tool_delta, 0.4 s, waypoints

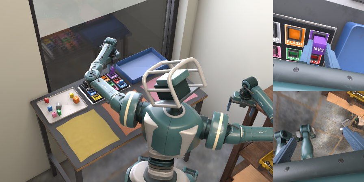R 606 1340 1222, 0 100 0, 95 0 -31, 110. L -118 1426 1652, 0 100 0, 81 -1 59, 27. Base. Camera 1493, 2 70 71, 100 -3 0

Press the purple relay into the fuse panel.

L500499507500500500474 B500500500
